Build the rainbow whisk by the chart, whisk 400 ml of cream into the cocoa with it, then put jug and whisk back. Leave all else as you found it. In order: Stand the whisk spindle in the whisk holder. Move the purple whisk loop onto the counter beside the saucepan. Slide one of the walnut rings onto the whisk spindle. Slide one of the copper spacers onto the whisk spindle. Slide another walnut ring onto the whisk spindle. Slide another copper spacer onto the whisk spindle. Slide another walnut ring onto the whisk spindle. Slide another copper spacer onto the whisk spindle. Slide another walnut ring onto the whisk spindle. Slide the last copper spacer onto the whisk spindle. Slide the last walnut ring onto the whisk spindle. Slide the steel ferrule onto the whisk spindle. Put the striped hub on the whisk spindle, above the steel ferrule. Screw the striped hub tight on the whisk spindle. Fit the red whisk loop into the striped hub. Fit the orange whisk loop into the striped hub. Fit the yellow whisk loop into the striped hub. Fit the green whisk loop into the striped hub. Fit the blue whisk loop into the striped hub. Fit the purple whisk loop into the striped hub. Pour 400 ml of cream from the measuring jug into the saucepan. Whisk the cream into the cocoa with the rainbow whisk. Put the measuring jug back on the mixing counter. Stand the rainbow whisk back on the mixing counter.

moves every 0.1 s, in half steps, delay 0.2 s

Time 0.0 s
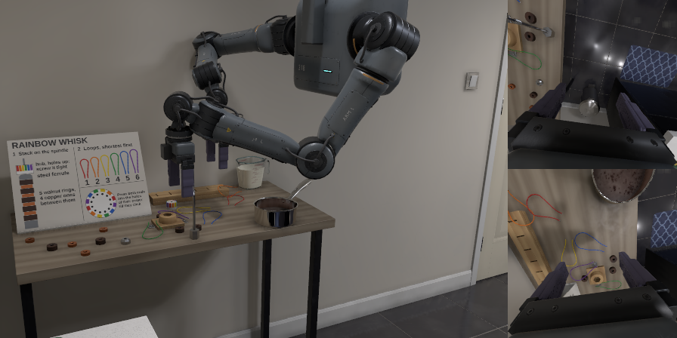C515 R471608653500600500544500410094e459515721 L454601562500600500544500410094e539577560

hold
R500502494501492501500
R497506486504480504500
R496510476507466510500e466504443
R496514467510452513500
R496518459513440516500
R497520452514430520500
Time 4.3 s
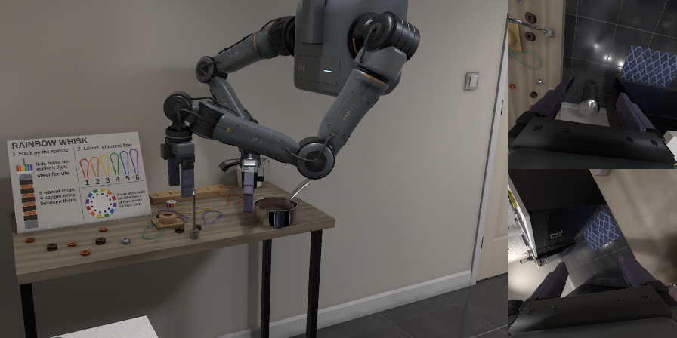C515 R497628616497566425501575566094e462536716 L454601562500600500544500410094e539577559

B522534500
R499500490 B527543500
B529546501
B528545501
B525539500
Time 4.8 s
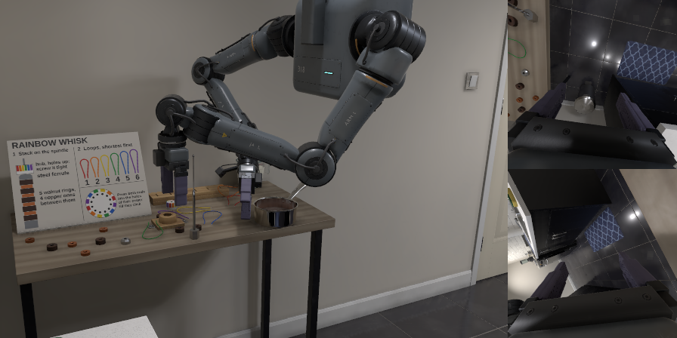C515 R495628594497566425501575566094e459536693 L451601539500600500544500410094e536577537

B518529500
B510516500
B503504496
B499499485
B499499468
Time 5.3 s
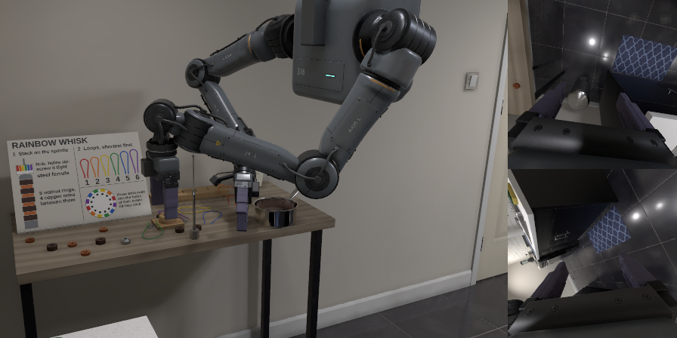C515 R493628577497566425501575566094e458536678 L449601523500600500544500410094e534577522

B500500453
B500500442
B500500436
B500500436
B500501443
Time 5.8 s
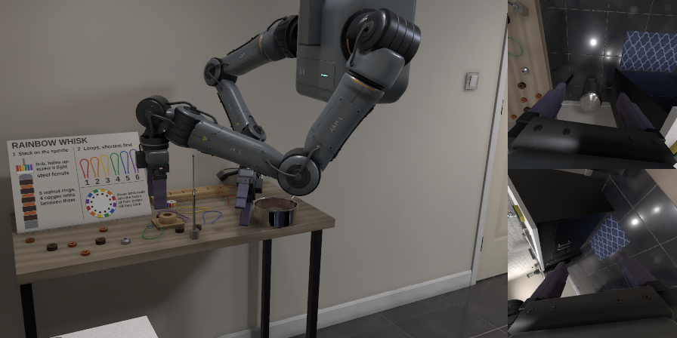C515 R493628591483566427513575565094e477536695 L440601546500600500527500404094e524577528

B500501454
B500500468
B500500485
hold
hold
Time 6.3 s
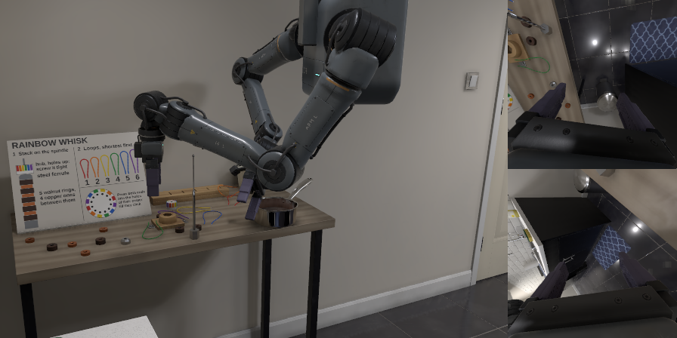C515 R495628601472566431523575562094e496536706 L436601564500600500512500401094e516577534

hold
hold
hold
hold
R501488516501494510500e523492520
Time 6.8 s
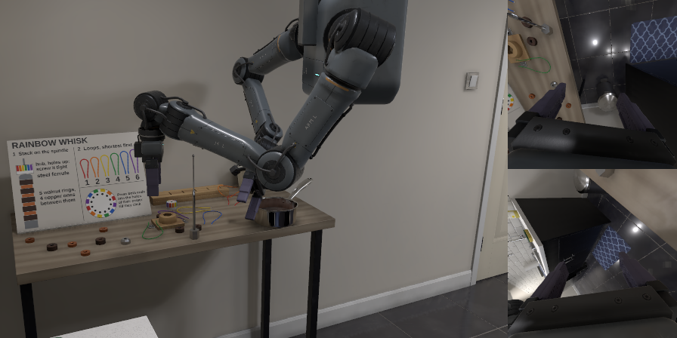C515 R495628601472566430523575562094e495536706 L436601564500600500512500401094e516577533

R503474534504490521500e548482540
R503470545507486530500e562476548
R497470545508482537500e566474547
R488476540510482538500e561478538
R483484534510484538500e548486526
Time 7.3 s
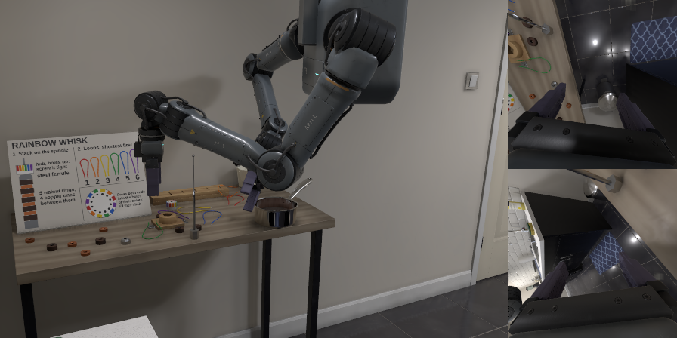C515 R495622609466563430500574567094e508531716 L436601564500600500512500401094e516577534

R473492532514480542500e540492517
R464496535518478550500
R455502537524476558500
R446508534527476561500
R442518524528478557500
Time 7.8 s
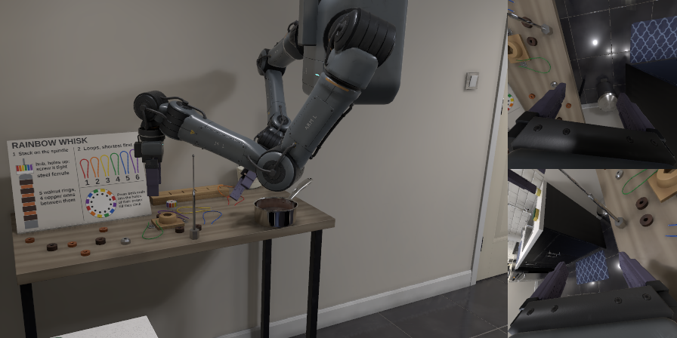C515 R487620619453556432456552573094e517529720 L436601564500600500512500401094e516577534

R443526514528482551500
R448530504524486541500
R452530497520488531500
R463524494514492523500
R476516496508496514500
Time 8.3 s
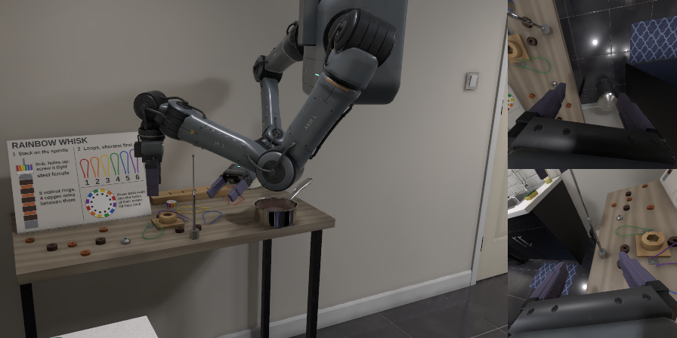C515 R472627623441548435429508570094e512536716 L436601564500600500512500401094e516577533

R490508499504498507500
hold
hold
hold
R486524486501500499460
R473546473501500499460e470538465
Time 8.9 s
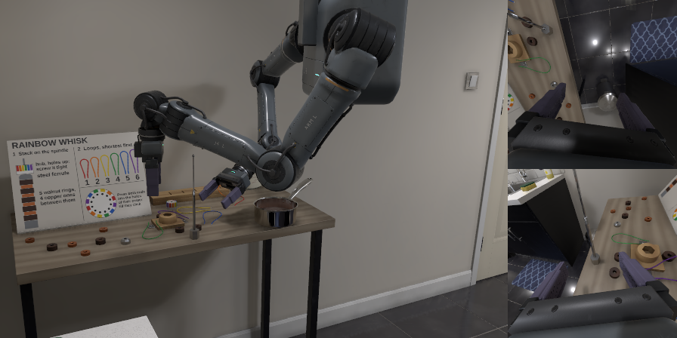C515 R469629622439547436428500569094e511539714 L436601564500600500512500401094e516577533

R466552463500500500460e468544456
R466548466e473540459
R472536472501500499460
R476518476501500499465
R475506477
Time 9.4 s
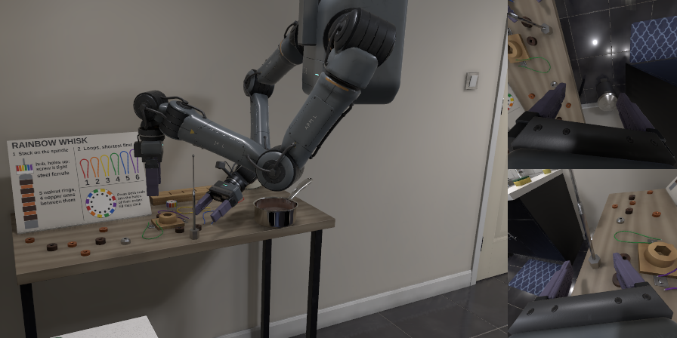C515 R461641614439547436427500569060e503549704 L436601564500600500512500401094e516577533

R477502477
R479500479
R480500480
R487500487
hold
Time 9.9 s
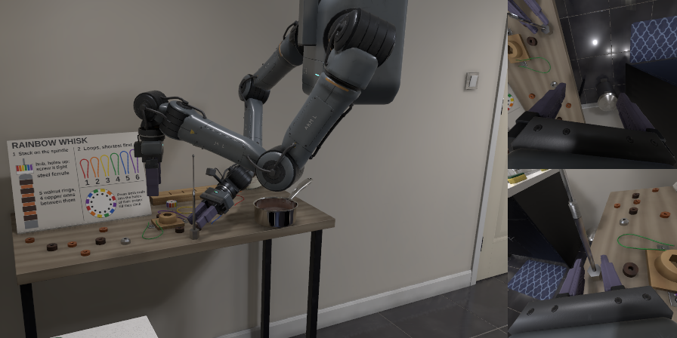C515 R455642608439548436427500569032e500551699 L436601564500600500512500401094e516577533

hold
hold
R500500500500500500468
hold
hold
hold
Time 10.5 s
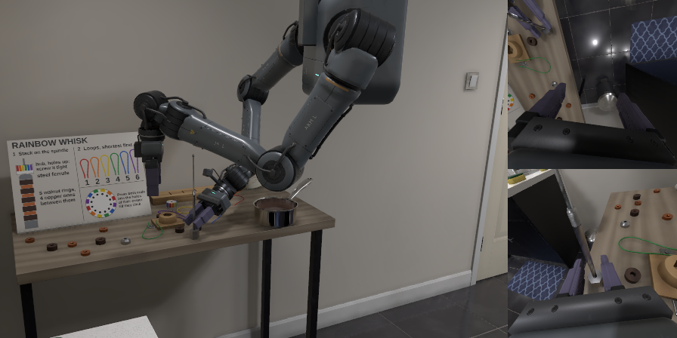C515 R454642607439548436428500569032e500552699 L436601564500600500512500401094e516577533

hold
hold
hold
hold
R500468500
R496438504500504500500
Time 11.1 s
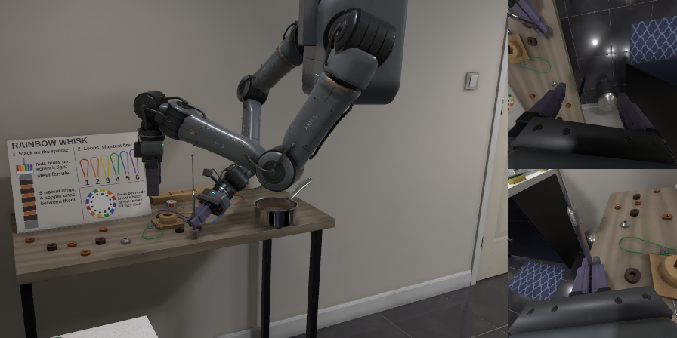C515 R454642607439548436428500569007e500552699 L436601564500600500512500401094e516577534

R477436528500514500500
R462452549499524501500
R450472563499532501500e508482517
R446488568500536500500
R454494556500528500500
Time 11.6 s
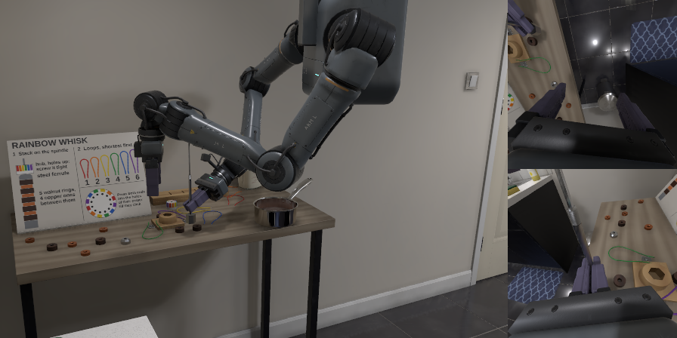C515 R448629615431547445437500578007e502544707 L436601564500600500512500401094e516577534

R472496539500520500500
R486498520
hold
hold
hold
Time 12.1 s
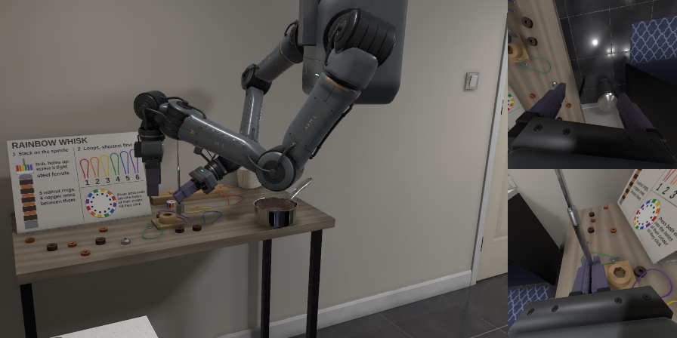C515 R440628626422548459454500589007e503543708 L436601564500600500512500401094e516577534

R480504517499500501500
R459508535
R450510544500500503500
R455510539500502503500
R472514525
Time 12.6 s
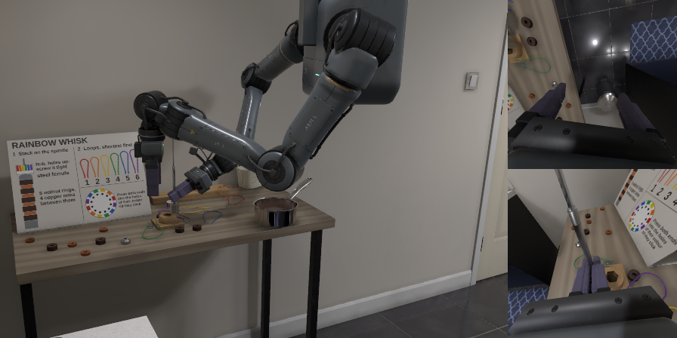C515 R432630632421546459454500589007e503542708 L436601564500600500512500401094e516577533

R489516511499500501500
R497518503
R500516500
R499514501
R500518500
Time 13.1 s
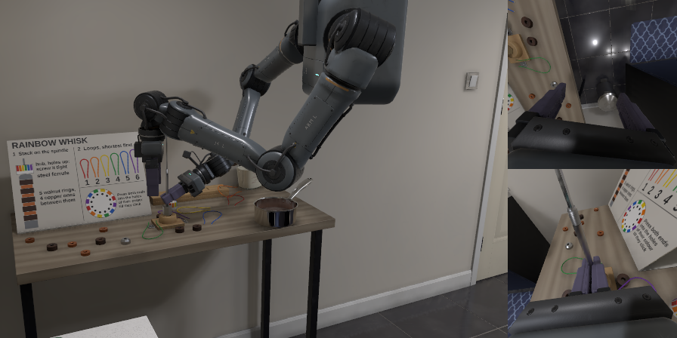C515 R429634635421545459454500589007e502544706 L436601564500600500512500401094e516577533

R501526499
R499522496
R499512499
hold
hold
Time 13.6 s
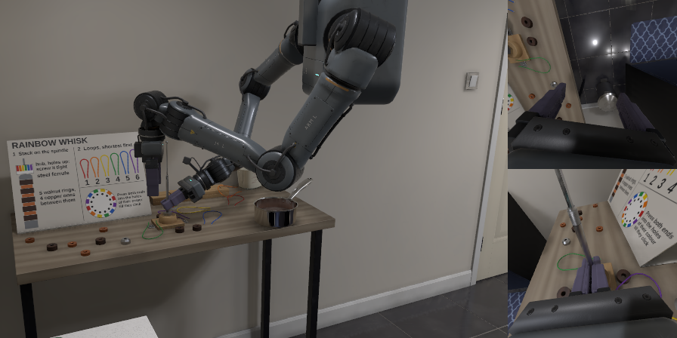C515 R429639636421545459454500589007e502547704 L436601564500600500512500401094e516577533

hold
R499500499500500500527
hold
hold
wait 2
R501500501
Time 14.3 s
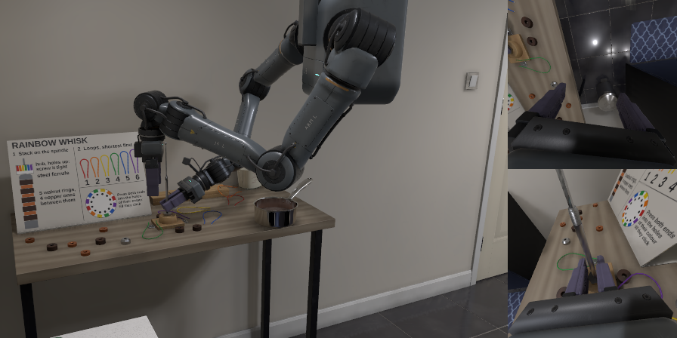C515 R428639635421545459454500589034e501547704 L436601564500600500512500401094e516577533

R518494510
R547484524e517478526
R558486536500508492500
R542492537500518477500
R521502530499528462500
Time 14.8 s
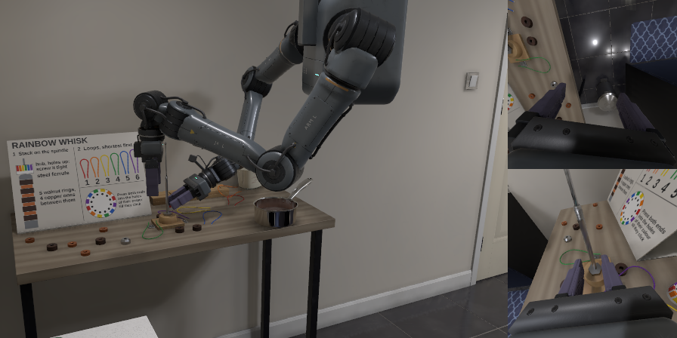C515 R437637640421548461456501590034e505543709 L436601564500600500512500401094e516577534

R506510528499538450500
R501512527500542446500
R501510524500540446500e473464501
R501508524499540448500e465470493
R503508525493542445500
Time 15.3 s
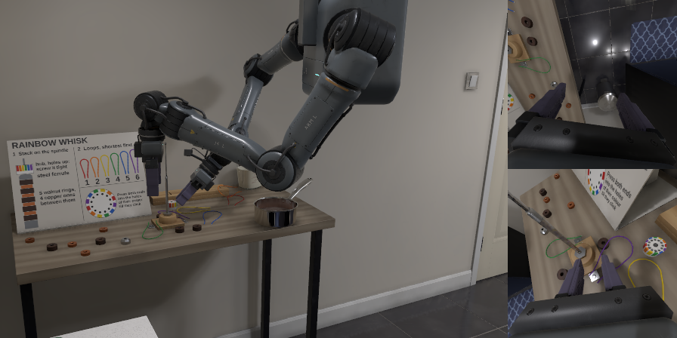C515 R440639647440579484493514599034e503533713 L436601564500600500512500401094e516577533

R506510525488544442496
R506508523480546443500
R504506518475548443500
R504504516466546446500
R503502511462546450500
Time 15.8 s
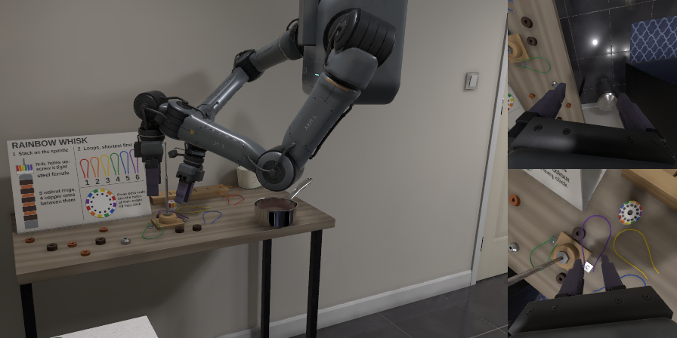C515 R441641654482597486542520588034e495531709 L436601564500600500512500401094e516577533

R503502511462544456500
R500500508465540462500
R500500506470532470500
R500500503477526477500
R499498504483518483500
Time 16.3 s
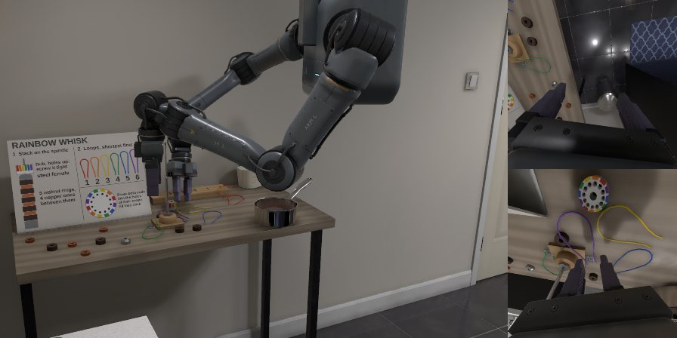C515 R441641656508589456580521557030e493534706 L436601564500600500512500401094e516577533

R499498504489512489500
hold
hold
R500500500500500500500
hold
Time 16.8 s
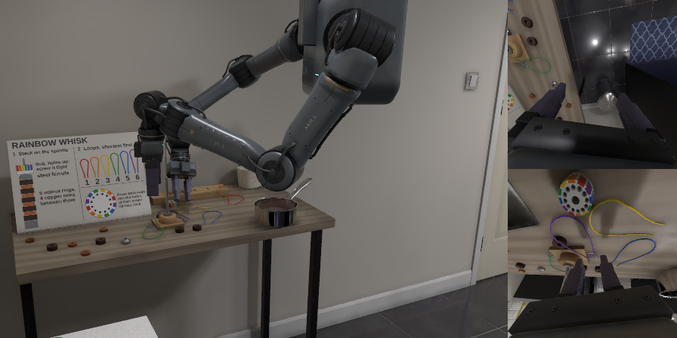C515 R441641657511584447587518546030e492536704 L436601564500600500512500401094e516577533

R499504499500500500488
R499522493501500499500
R500538489503500497500
R500538489503498497500
R501530493
R500526494
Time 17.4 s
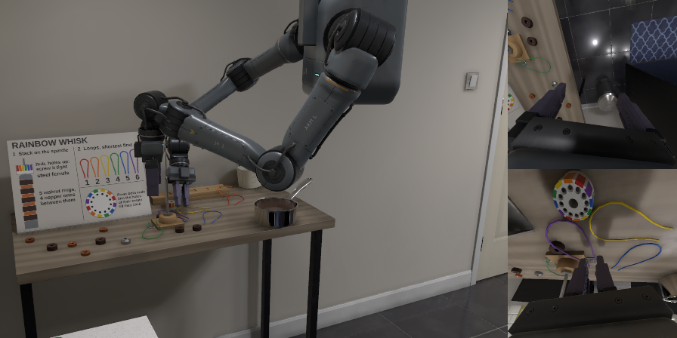C515 R441647655513584448587516547018e490539700 L436601564500600500512500401094e516577533

R501524493
R501514496
hold
hold
R499500501500500500482
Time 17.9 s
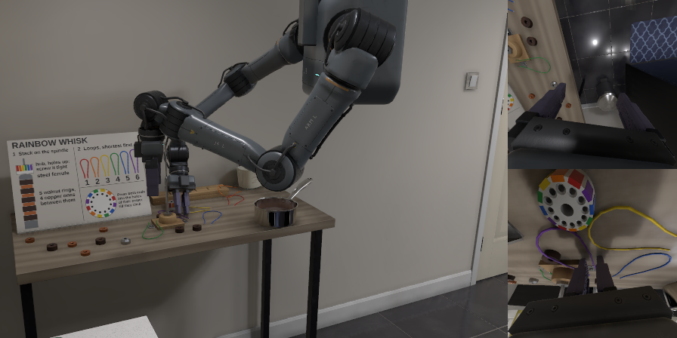C515 R441652654513585448587516547018e488542697 L436601564500600500512500401094e516577533

hold
hold
hold
hold
hold
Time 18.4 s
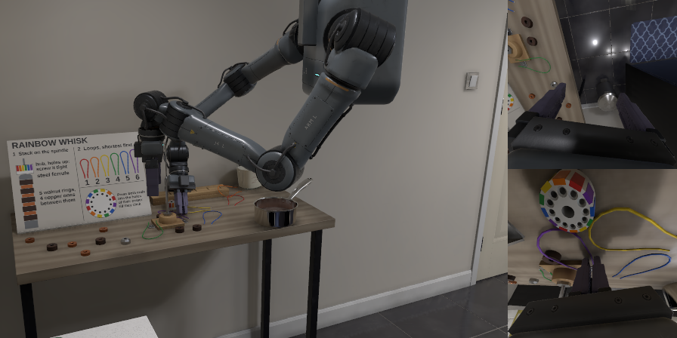C515 R441652654513585448587516547002e488542697 L436601564500600500512500401094e516577533

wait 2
R504466504
R514436509
R541444524504496499500
R576468534506490497500e542458554
R602490540506486497500
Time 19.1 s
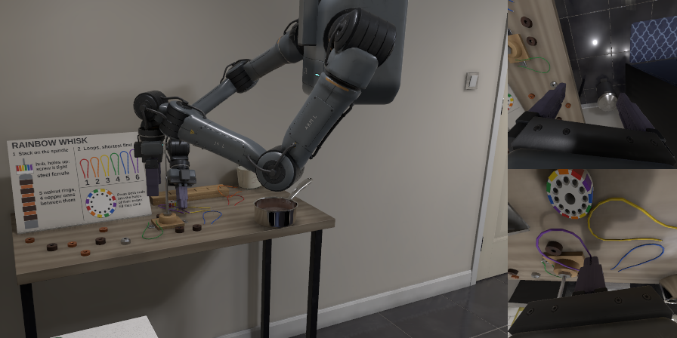C515 R444644656513585449587516547001e493536705 L436601564500600500512500401094e516577534

R611506547507484496500
R616512549507484496500
R614510547506484497500
R614510547507484496500
R613512549507484496500
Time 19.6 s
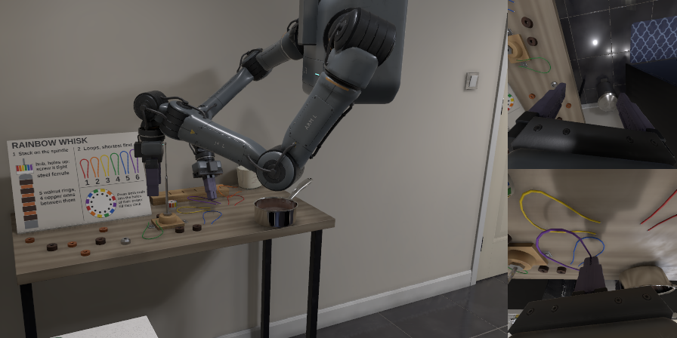C515 R473643668522588457580509560001e508527717 L436601564500600500512500401094e516577534

R613512549507484499500
R613510549508484497500
R606510544508486497500
R588512537506488497500
R559518526504492499500
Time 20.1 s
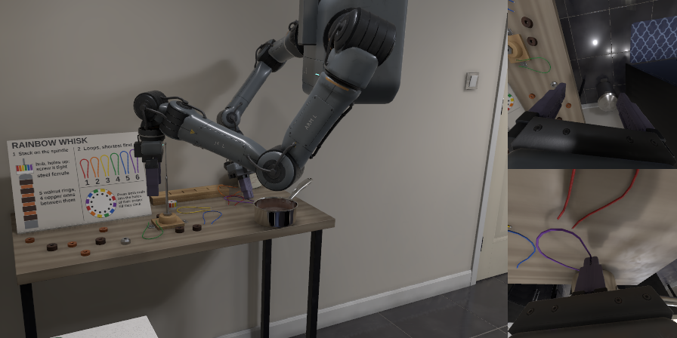C515 R504646681530590468570502572001e520520724 L436601564500600500512500401094e516577534

R531524514503496500500
R513528504
R503526500
R500516500
hold
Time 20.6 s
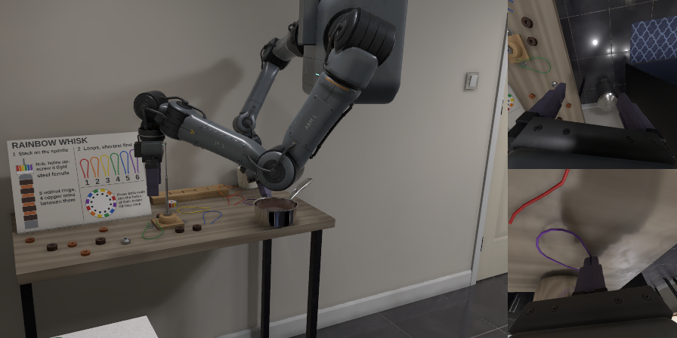C515 R516652686532590472566500575001e521522723 L436601564500600500512500401094e516577533

R499500501
hold
hold
R500500500
R500500500500500500515
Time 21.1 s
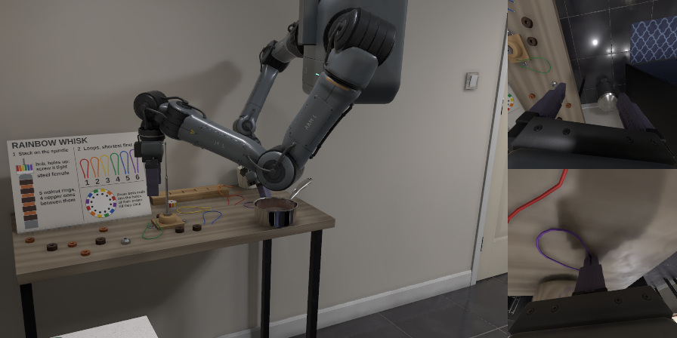C515 R516653686532591472566500575001e521523723 L436601564500600500512500401094e516577533

hold
hold
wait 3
R497484500500498503500
R493458499501494504500
R477454494503486508500
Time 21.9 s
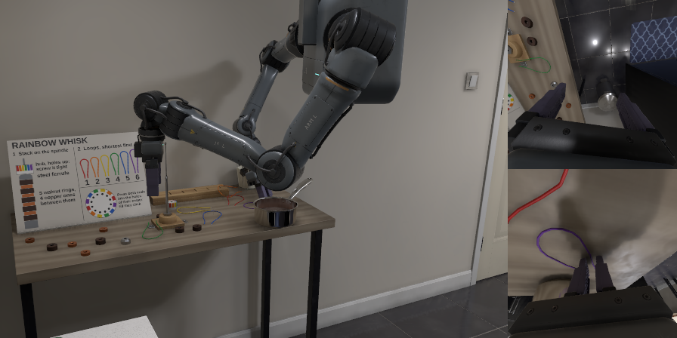C515 R516653686532591472566500575016e522521724 L436601564500600500512500401094e516577533

R455476488506472517500
R434496481510458527500
R415502474513448533500
R405500470513442538500
R397498467510438541500e472514489
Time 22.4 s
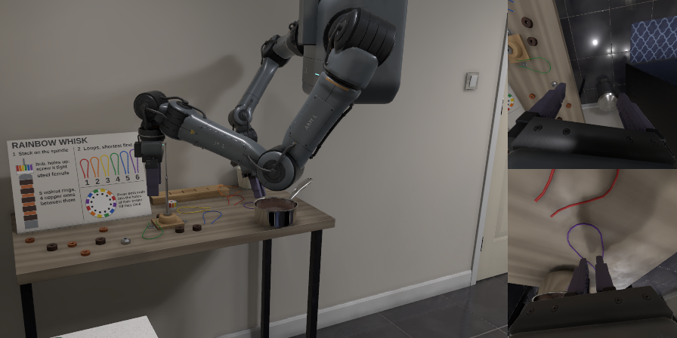C515 R504646683522596485544504590016e520520724 L436601564500600500512500401094e516577533

R398498468507440541500
R400498467501444541500
R415498468497450534500
R432498474494458528500
R438496474493462527500
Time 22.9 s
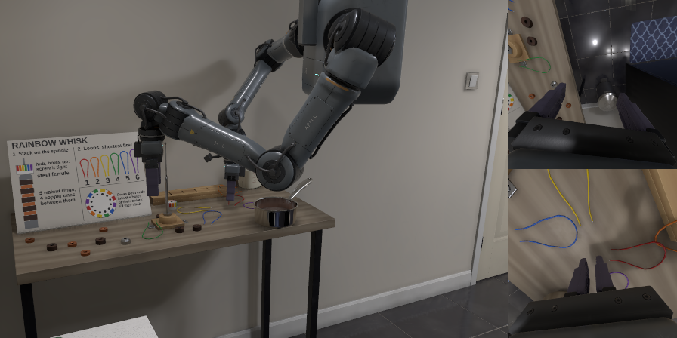C515 R476645674489599494487504599016e515523721 L436601564500600500512500401094e516577533

R438496474490462527500
R428496467486456528531
R415496460480446531500
R405494456473440532500
R403490453469438531500
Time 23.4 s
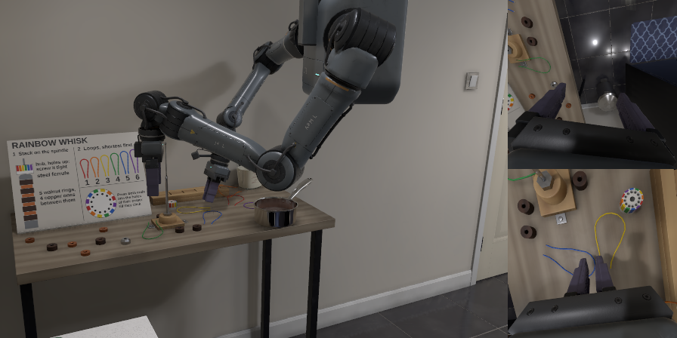C515 R457644665469592476447505585016e513525720 L436601564500600500512500401094e516577533

R408490453466440528500e448532464
R417490456467444524500
R429490463472450520500
R445494470476460515500
R461496477482470510500
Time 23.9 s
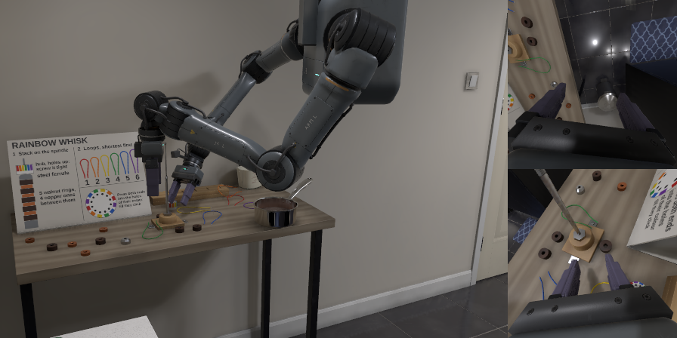C515 R432642653473570434409503541047e499535709 L436601564500600500512500401094e516577533

R473496484487480507500
R484498493493488504500
hold
hold
hold
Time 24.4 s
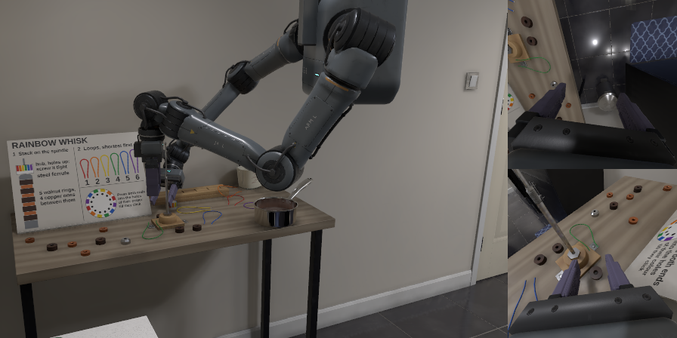C515 R423641649484559421402500520047e491540700 L436601564500600500512500401094e516577533

R500524500500502500496
R501546499
R504548496
R500536500
R500518503
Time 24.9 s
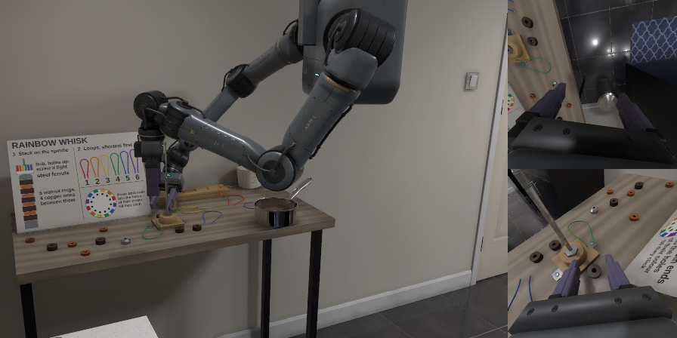C515 R424647649484559421402500520047e490546695 L436601564500600500512500401094e516577533

R501508499500500500460
R500502497500500500460
R499500499500500500471
hold
R501494501
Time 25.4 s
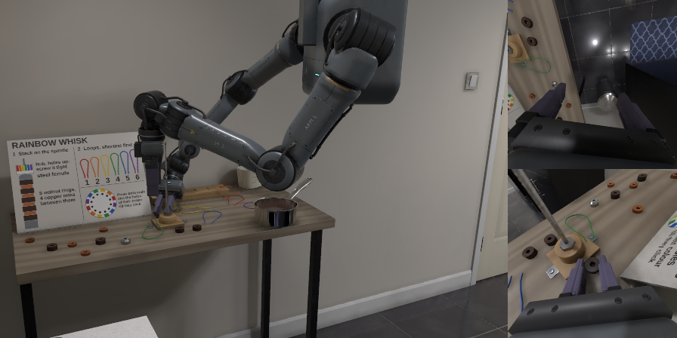C515 R424651648484558420402500520026e489548693 L436601564500600500512500401094e516577533

R501468501
R501436501
R504408499500498500500
R510396496500494500500
R513392493500492500500
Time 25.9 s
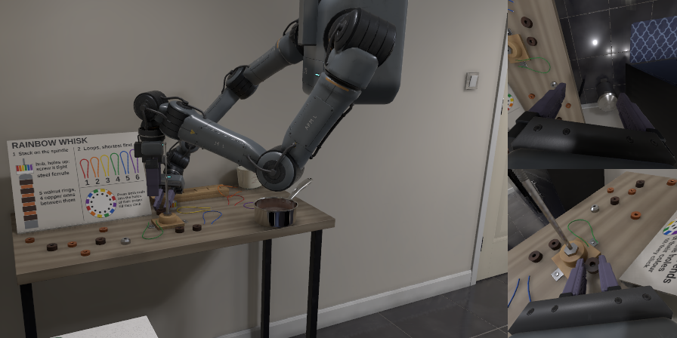C515 R424641649483559421402500521026e492538703 L436601564500600500512500401094e516577534

R516392493499492499500
R516390493499492499500
R514390492499492499500
R513392493500492500500
R514392494500492500500
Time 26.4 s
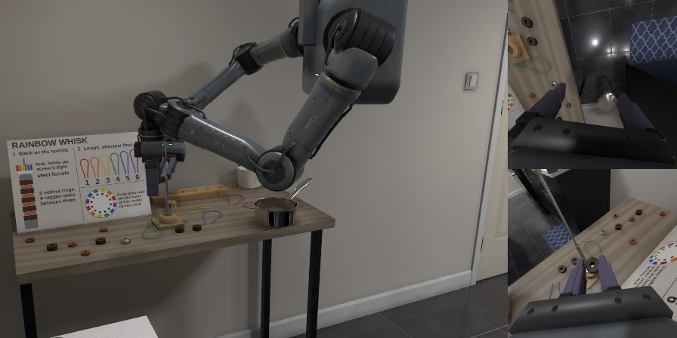C515 R428611647488559420401500515026e499519715 L436601564500600500512500401094e516577534

R514396494499492499500
R513404493499492499500
R509428494
R504452496499496499500
R503476497
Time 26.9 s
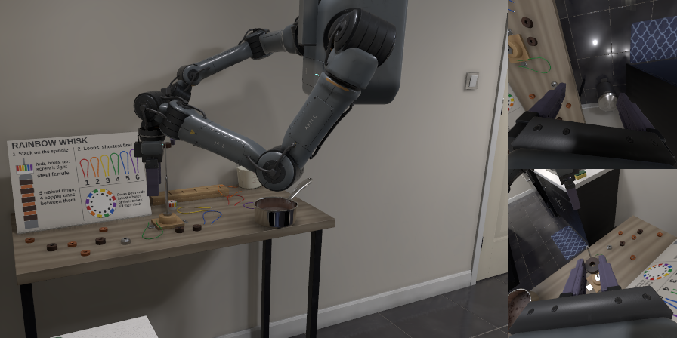C515 R432583645493559419400500508026e507510720 L436601564500600500512500401094e516577534

R501490499
hold
hold
R497502477501500501500
R495504458
